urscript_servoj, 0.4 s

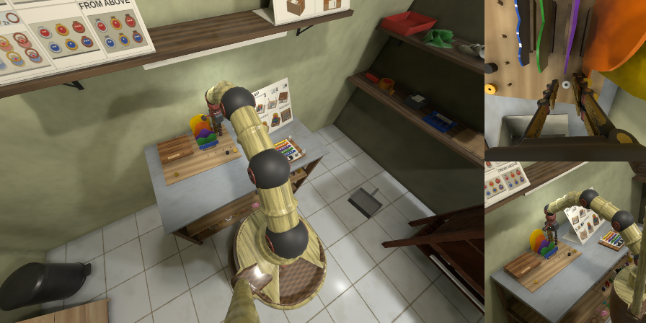R joints 6 46 21 59 0 54 78, 776 -74 42, 1 0 -100, 99 11 0, 30. Torso joints 191. Base. Camera 41 157 868, 46 -26 -85, -49 -87 0
servoj([0.0988, 0.7966, 0.3584, 1.0360, -0.0029, 0.9387, 1.3585])
rq_move(198)
set_torso([0.191])
set_base([0.000, 0.000, 0.0000])

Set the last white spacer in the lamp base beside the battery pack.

rq_move(254)
